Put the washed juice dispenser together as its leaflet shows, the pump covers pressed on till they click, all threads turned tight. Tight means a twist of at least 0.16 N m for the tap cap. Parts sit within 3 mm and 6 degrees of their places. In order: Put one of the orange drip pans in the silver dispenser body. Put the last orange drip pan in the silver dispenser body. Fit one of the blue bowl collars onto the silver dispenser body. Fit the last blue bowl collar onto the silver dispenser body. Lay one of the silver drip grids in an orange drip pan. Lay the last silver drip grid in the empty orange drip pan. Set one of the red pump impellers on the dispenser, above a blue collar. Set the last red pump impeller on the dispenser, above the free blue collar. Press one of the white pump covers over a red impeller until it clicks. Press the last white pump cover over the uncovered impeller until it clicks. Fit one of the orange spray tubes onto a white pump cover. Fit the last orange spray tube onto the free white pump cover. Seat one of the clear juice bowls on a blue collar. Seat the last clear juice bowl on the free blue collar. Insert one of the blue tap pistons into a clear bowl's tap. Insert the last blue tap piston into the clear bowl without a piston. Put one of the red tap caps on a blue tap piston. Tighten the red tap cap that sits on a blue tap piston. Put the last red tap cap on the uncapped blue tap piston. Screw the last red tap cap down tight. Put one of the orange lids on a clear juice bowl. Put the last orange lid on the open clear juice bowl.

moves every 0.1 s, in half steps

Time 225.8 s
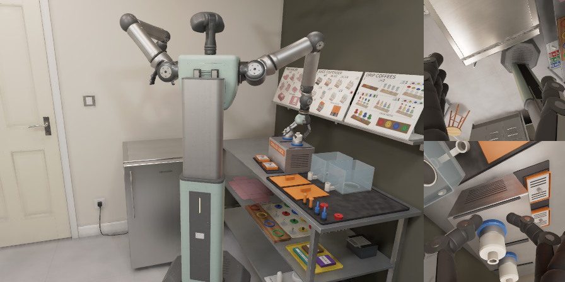C515 R642616698498599512401496512032t500474645i523602629m500524646r477600632e636477654 L419540755500600500598500480126t500576645i523426647m500426647r477426647e387453686

R485524433496536501500e505508478
R484524431494538499500e505508483
R485524430494538499500e505508483
R487522432497536500500e506510482
R485524430497536500500
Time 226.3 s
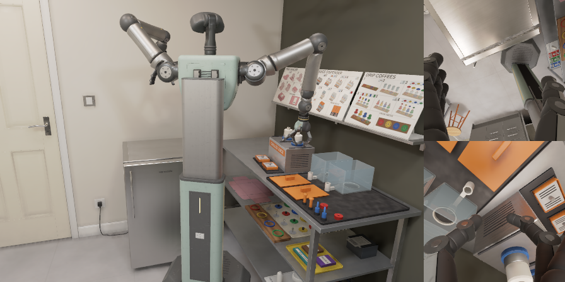C515 R639622682501600509409497542032t500474645i523602629m500524646r477600632e637479648 L419540755500600500598500480126t500576645i523426647m500426647r477426647e387453686

R487524432496536498500
R485524430496538498500
R485522430496538498500
R484524431496536498500
R487524432498536497500
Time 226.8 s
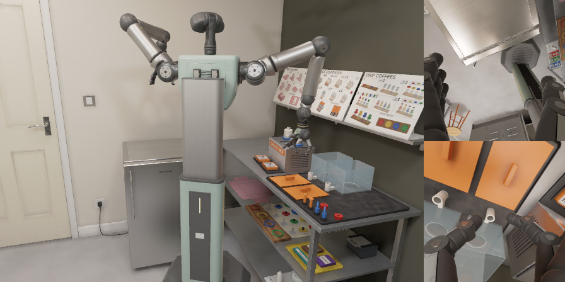C515 R635630661505600504432501573032t500474645i523602629m500524646r477600632e639484643 L419540755500600500598500480126t500576645i523426647m500426647r477426647e387453686

R487524432498536497500
R485524433500536497500
R485526430500536497500
R487526432498536497500
R487524432498536497500
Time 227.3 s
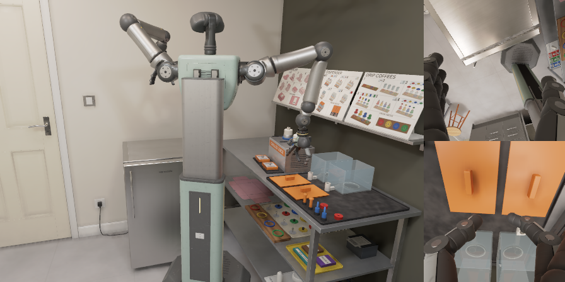C515 R632637642509600500461503592032t500474645i523602629m500524646r477600632e642491639 L419540755500600500598500480126t500576645i523426647m500426647r477426647e387453686

R485524433499536496500
R485526433501536494500
R485526433501536494500
R487526432501538494500
R487528432501538494500
